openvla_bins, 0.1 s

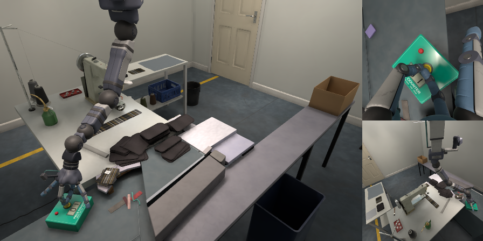R -487 342 1031, -18 98 10, 14 -7 99, 0, tips 0 -8 146, 105 0 137, 0 5 145, -101 0 139. Base. Camera 1621, -1 -84 -54

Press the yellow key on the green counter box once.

128 121 123 128 128 128 0 128 128 128 128 128 128 128 128 128 127 128 128 128 128 128
